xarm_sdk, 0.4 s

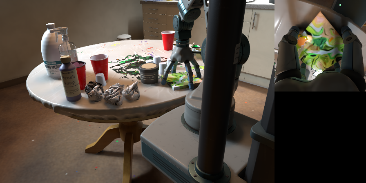R 391 -262 16, 0 0 -100, 38 93 0, 160, tips 0 -93 158, 93 0 158, 0 93 158, -93 0 158. Camera -255 487 446, 72 -53 -45, -62 -78 -7
arm.set_servo_cartesian([391.5, -262.1, 16.4, -180.0, -0.1, 157.8])
arm.set_gripper_position(850)
arm.move_thumb(0.0, -93.3, 157.5)
arm.move_index(93.2, 0.0, 157.6)
arm.move_middle(0.0, 93.2, 157.6)
arm.move_ring(-93.2, 0.0, 157.6)

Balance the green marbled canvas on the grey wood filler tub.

arm.set_gripper_position(716)
arm.move_thumb(0.0, -80.3, 157.8)
arm.move_index(81.2, 0.0, 157.6)
arm.move_middle(0.0, 81.2, 157.6)
arm.move_ring(-81.2, 0.0, 157.6)
